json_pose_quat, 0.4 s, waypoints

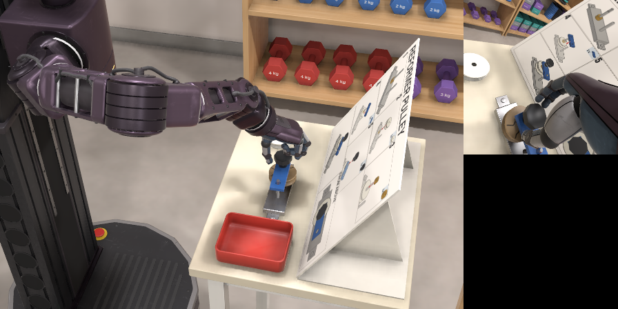R 496 -64 83, 0 0 -100, 87 50 0, 43, tips 13 11 104, 20 67 105, 5 67 105, -8 34 55, -18 33 50. Base. Camera 643 -1116 1063, -17 72 -68, 98 21 -3
{"arm": {"position": [0.496, -0.064, 0.083], "rotation": [0.002, 0.500, 0.866, 0.000], "gripper": 0.043, "thumb": [0.013, 0.011, 0.104], "index": [0.020, 0.067, 0.105], "middle": [0.005, 0.067, 0.105], "ring": [-0.008, 0.034, 0.055], "little": [-0.018, 0.033, 0.050]}, "base": [0.000, 0.000, 0.000]}

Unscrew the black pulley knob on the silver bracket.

{"arm": {"position": [0.496, -0.064, 0.082], "rotation": [0.001, 0.793, 0.609, 0.000], "gripper": 0.044, "middle": [0.006, 0.067, 0.105], "little": [-0.018, 0.033, 0.049]}}
